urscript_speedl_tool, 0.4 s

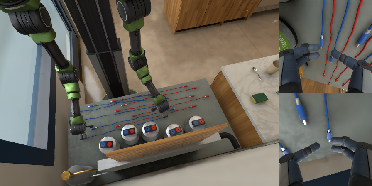R -468 1197 265, -13 97 -23, 23 -19 -95, 26, tips 0 -22 130, 12 21 130, -12 21 130. L 159 1195 431, 23 96 -13, -24 19 95, 26, tips 0 22 129, 12 -21 131, -12 -21 131. Base. Camera 1250, -3 89 46, 100 3 0

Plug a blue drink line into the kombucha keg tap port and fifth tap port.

speedl(in_tool([0.000, -0.001, -0.001, 0.00, 0.00, 0.00]), a=5) # right
rq_move(202) # right
set_thumb([0.000, 0.000, 0.000]) # right
set_index([0.000, 0.000, 0.000]) # right
set_middle([0.000, 0.000, 0.000]) # right
speedl(in_tool([0.000, 0.001, 0.000, 0.00, 0.00, 0.00]), a=5) # left
rq_move(202) # left
set_thumb([0.000, 0.000, 0.000]) # left
set_index([0.000, 0.000, 0.000]) # left
set_middle([0.000, 0.000, 0.000]) # left
set_base([0.021, -0.012, 0.001])
